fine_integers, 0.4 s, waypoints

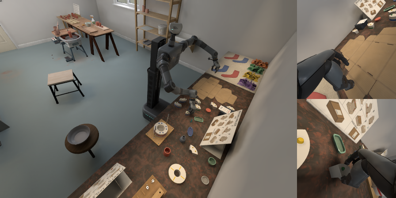R 526 -250 770, -17 -29 -94, 76 -65 6, 13, tips 14 25 123, 25 66 125, 6 43 71, -13 40 63. L 517 540 907, 3 -4 -100, -90 44 -5, 31, tips 16 -14 123, 26 -78 125, 6 -44 75, -13 -40 66. Base. Camera 631 -1237 1859, -39 57 -72, 80 59 4
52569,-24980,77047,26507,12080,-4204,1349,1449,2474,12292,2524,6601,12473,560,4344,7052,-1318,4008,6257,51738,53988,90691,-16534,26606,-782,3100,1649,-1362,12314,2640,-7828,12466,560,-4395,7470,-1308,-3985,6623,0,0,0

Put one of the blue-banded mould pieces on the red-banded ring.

52586,-24968,77489,26506,12081,-4200,0,2030,4661,11654,2323,4389,11623,560,4347,6556,-1320,4009,5856,51726,53995,90695,-16534,26605,-780,3084,1648,-1343,12316,2628,-7853,12469,560,-4371,7429,-1321,-3995,6610,1,0,0
